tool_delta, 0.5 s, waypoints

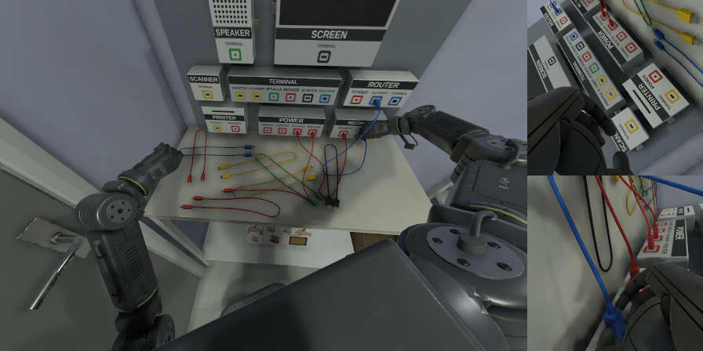R 415 483 577, 4 80 60, -100 4 2, 13, tips 15 21 91, 14 57 92, 6 36 60, -8 34 53, -18 34 47. L -272 339 343, -42 17 89, -91 0 -42, 10, tips 14 -23 90, 14 -56 91, 6 -36 62, -8 -33 55, -18 -33 50. Base. Head -22 52. Camera 1394, 0 79 61, 100 0 0

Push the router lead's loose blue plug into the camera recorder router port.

R507500464500500500501t500500500i500500500m500501502r500500501l501499504 L500500500500500500501t500500500i500500500m500500500r500500500l501500499 B500500500
